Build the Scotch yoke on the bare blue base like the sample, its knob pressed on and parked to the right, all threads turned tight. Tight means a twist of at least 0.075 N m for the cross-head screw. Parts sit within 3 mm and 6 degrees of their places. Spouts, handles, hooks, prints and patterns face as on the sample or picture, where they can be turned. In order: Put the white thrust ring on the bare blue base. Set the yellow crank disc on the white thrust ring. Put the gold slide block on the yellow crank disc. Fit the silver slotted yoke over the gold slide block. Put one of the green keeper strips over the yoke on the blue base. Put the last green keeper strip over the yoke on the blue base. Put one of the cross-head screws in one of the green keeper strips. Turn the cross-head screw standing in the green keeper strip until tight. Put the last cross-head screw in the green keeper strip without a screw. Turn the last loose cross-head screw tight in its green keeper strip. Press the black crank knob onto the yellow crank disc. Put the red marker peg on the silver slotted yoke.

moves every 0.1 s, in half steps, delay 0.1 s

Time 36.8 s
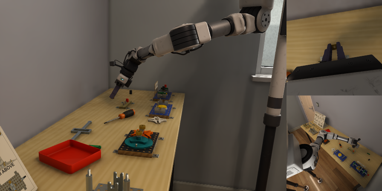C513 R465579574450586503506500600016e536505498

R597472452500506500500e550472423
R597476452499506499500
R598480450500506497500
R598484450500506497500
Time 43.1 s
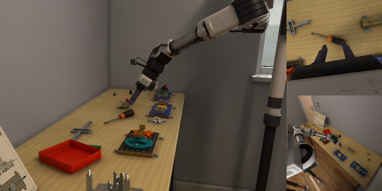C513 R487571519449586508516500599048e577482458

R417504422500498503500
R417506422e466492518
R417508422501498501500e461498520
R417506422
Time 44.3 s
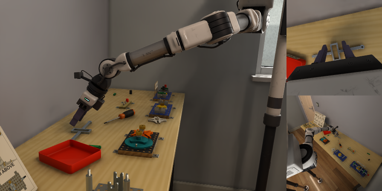C513 R441581478446584506512500599048e557496471

hold
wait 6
R501500501
hold
hold
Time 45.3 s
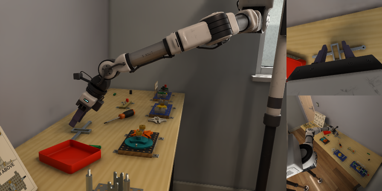C513 R441581478446584506512500599048e557496472

hold
R501510499
R503520497
R501524499
R500522497500498500500
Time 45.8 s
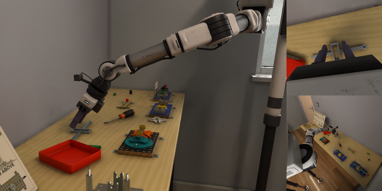C513 R442583478446584506512500599048e557498472

R500520497
R500518500
R500510500
hold
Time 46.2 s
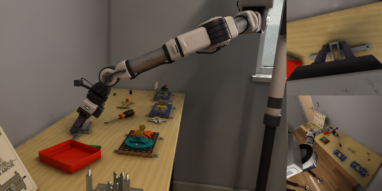C513 R442587477446584506511500599048e556500473

hold
R499502499500500500460
R500502500500500500460
R500502500500500500460
R500502497500500500460
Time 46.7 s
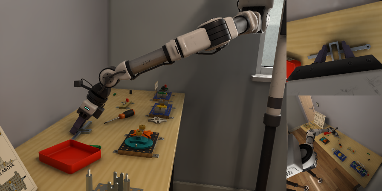C513 R442587478446584506511500599041e556501473

hold
hold
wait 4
R503486503
R510470510
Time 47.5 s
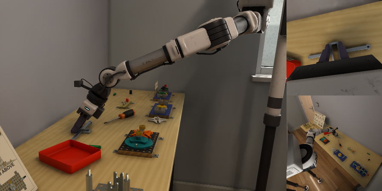C513 R442587477446584506511500599029e556501473

R529456531
R552456556500502500500
R569458570
R575458575500502500500
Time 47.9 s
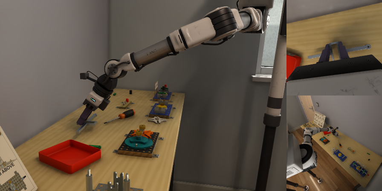C513 R448580483446584506512500599029e560491468

R576462577500502500500e539442477
R578468578e541462478
R578476581501502499500
R578480581
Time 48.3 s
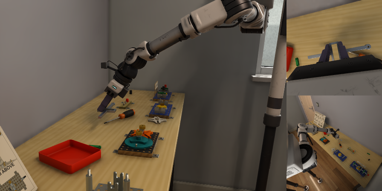C513 R464572499446584507513500599029e568478463

R579484582500502500500
R579486582500504500500
R579490582
R578494581e513518493
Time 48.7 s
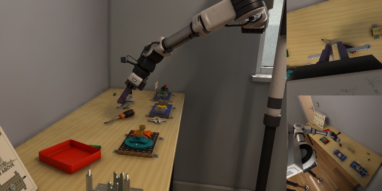C513 R481569515446584507514500599029e575478460

R581500581500502500500e506526497
R581504581e500532497
R579512579500502500500
R578518578e486548506
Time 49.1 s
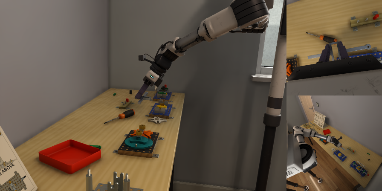C513 R498568532446584508516500599029e577483458

R575522575501502499500e480552512
R569522570e476552516
R552518553500502500500e479544516
R535514536e483530512
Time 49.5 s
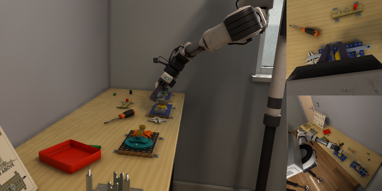C513 R513572547446584509517500599029e573494461

R517508517
R506502506
hold
hold
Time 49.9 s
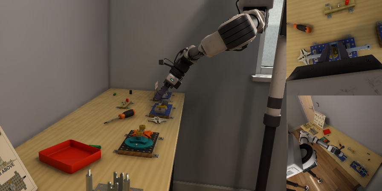C513 R518574552446584509517500598029e571498462

hold
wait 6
R499508499
R499516499
R500516500
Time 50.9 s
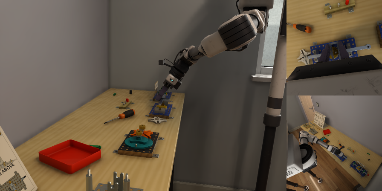C513 R518575552446584509517500598029e571499462

R500512500
R500512500
R500512500
hold
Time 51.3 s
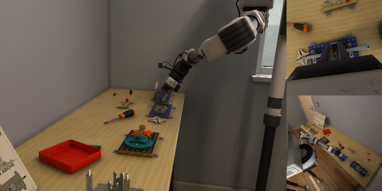C513 R518578552446584510518500598029e571501463

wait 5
R500502500
R500500500
hold
R503500500
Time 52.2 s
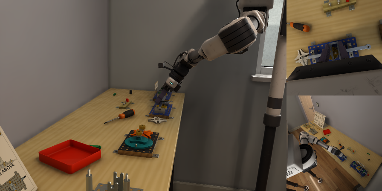C513 R518578552446584510517500598029e572501463

R503502500
R501504501
R500504500
hold
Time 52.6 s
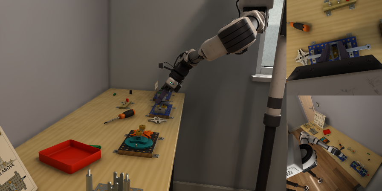C513 R518578552446584509517501598029e571501463

hold
R500510500
R500518500
R500518500
hold
